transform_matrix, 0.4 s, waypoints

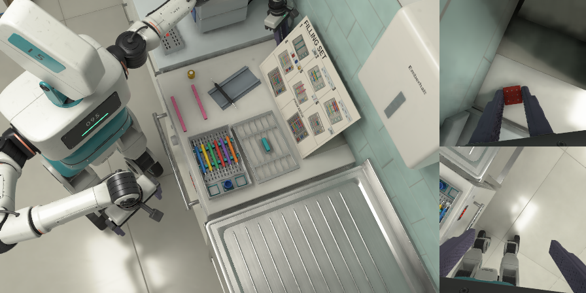R 430 -92 345, 0 0 -100, 0 -100 0, 128. L 258 807 26, 31 3 -95, 9 -100 0, 31. Base. Camera 746 -164 1576, -22 28 -93, 73 68 3
right matrix: 1.000 0.000 0.000 0.430 0.000 -1.000 0.000 -0.092 0.000 0.000 -1.000 0.345; gripper: 0.128
left matrix: 0.947 0.090 0.308 0.258 0.087 -0.996 0.026 0.807 0.309 0.002 -0.951 0.026; gripper: 0.031
base: 0.000 0.000 0.000

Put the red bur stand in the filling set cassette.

left matrix: 0.947 0.091 0.307 0.258 0.087 -0.996 0.025 0.807 0.308 0.003 -0.951 0.035; gripper: 0.000
